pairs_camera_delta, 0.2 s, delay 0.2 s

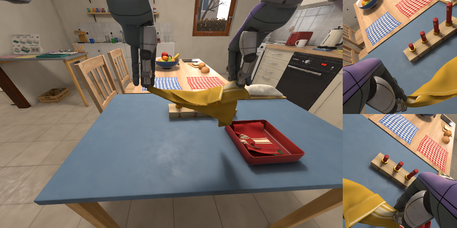R 159 -77 278, 2 96 29, -5 -29 96, 0, tips 16 41 123, 21 56 125, 4 55 125, -13 51 122. L -49 -73 259, 2 95 30, 5 30 -95, 0, tips 13 -37 125, 20 -49 125, 4 -46 124, -13 -47 122. Base. Camera 336, 0 -82 -57

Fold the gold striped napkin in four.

R: position x=+1 y=+0 z=-5 rotation rx=+16.8 ry=-0.7 rz=+1.0 thumb thumb_x=+1 thumb_y=+10 thumb_z=-3 index index_x=+0 index_y=-8 index_z=-3 middle middle_x=+0 middle_y=-3 middle_z=-1 ring ring_x=+0 ring_y=+0 ring_z=+0 | L: position x=+1 y=+1 z=-6 rotation rx=+17.0 ry=-0.6 rz=+0.8 thumb thumb_x=+4 thumb_y=-19 thumb_z=-6 index index_x=+0 index_y=+10 index_z=-4 middle middle_x=+0 middle_y=+1 middle_z=+0 | base forward=+0 left=+0 turn_left=+0.0
